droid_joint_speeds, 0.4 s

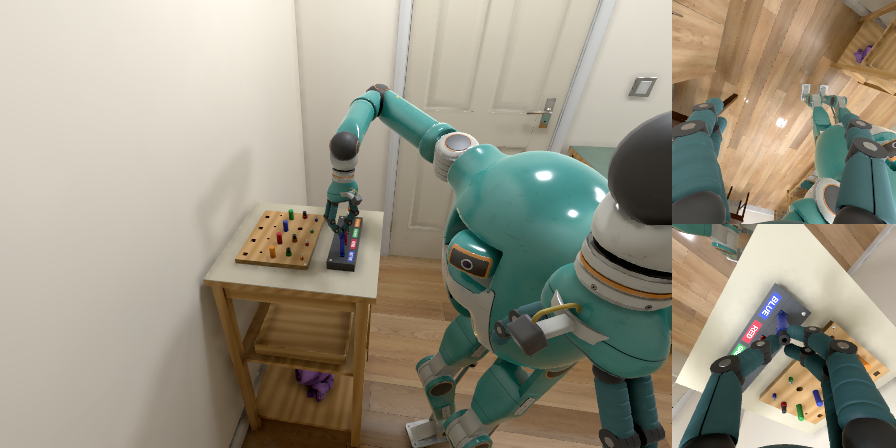R joints 91 98 -71 136 -80 78 -137, 343 -283 973, 5 4 -100, 96 29 6, 3, tips 0 -11 146, 12 11 147, -12 7 146. L joints 27 126 15 106 -47 103 -60, 318 371 1202, 0 0 -100, 0 -100 0, 126, tips 0 75 145, 12 -74 147, -12 -74 147. Torso joints 457. Base. Camera 562 499 1525, -21 -81 -55, -97 26 -1

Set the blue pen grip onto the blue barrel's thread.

[0.16, -0.06, -0.12, 0.10, -0.09, 0.08, 2.27, 1.00, 0.000, 0.000, 0.000, 0.000, 0.000, 0.000, 0.000, 0.000, 0.000, 0.01, 0.00, 0.00, 0.00, 0.00, 0.00, 0.00, 0.00, 0.000, 0.000, 0.000, 0.000, 0.000, 0.000, 0.000, 0.000, 0.000, -0.001, 0.000, 0.000, 0.000]
